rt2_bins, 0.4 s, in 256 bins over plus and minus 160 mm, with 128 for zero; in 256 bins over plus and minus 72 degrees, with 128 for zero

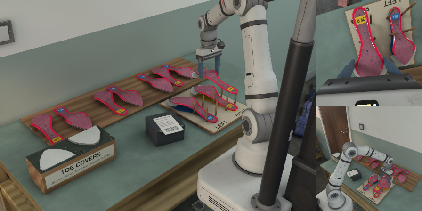R 485 -240 135, -14 0 -99, 15 99 -2, 83. Base. Camera -419 921 833, 63 -59 -51, -68 -73 1

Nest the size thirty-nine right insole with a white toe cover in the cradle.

0 129 128 88 129 129 128 65 128 128 128
